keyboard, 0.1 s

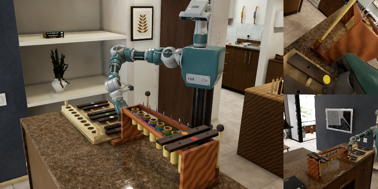R -79 617 1333, 0 100 0, 55 0 -83, 23, tips 15 20 125, 15 74 126, 6 43 74, -10 40 66, -22 39 60. Base. Camera 663, 0 32 95, 100 -1 0

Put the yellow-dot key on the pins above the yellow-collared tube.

> f5 w1
